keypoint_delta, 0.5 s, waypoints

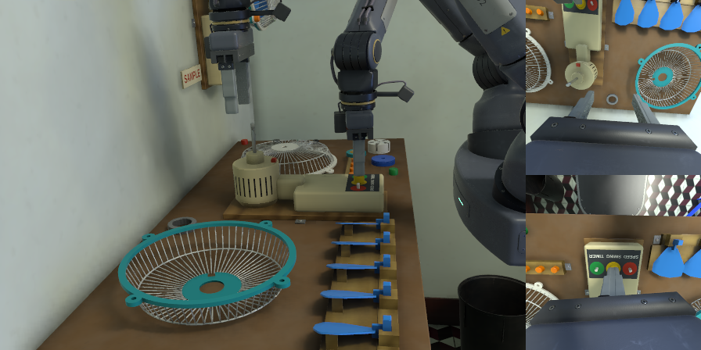R 162 326 979, 0 100 0, -11 0 -99, 0. L -56 165 913, 0 100 0, -21 0 -98, 70. Base. Camera 407, -2 31 95, 100 8 0

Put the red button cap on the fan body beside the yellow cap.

R494476535489499538480501475 L500500500 B500500500
